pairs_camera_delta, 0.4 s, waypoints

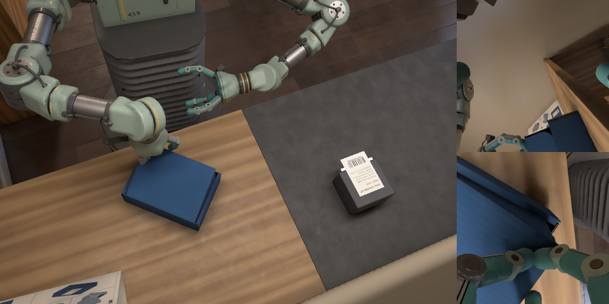R -197 -7 1131, -9 26 96, 36 -89 27, 27, tips 0 -7 143, 7 5 142, -42 25 147. L -118 -165 1280, -97 22 -7, -2 22 98, 124, tips 0 70 146, 60 -35 147, -61 -35 147. Base. Camera 2024, 6 -39 -92

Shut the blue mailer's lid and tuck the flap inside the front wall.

R: position x=+1 y=-9 z=-24 grip=+18 thumb thumb_x=+0 thumb_y=-23 thumb_z=+3 index index_x=+24 index_y=+13 index_z=+5 middle middle_x=+11 middle_y=-7 middle_z=+0 | L: position x=-2 y=+4 z=-5 rotation rx=+3.0 ry=-1.2 rz=-0.4 grip=+1 thumb thumb_x=+0 thumb_y=+0 thumb_z=+0 index index_x=+1 index_y=+0 index_z=+0 middle middle_x=+0 middle_y=+0 middle_z=+0 | base forward=+0 left=+0 turn_left=+0.0
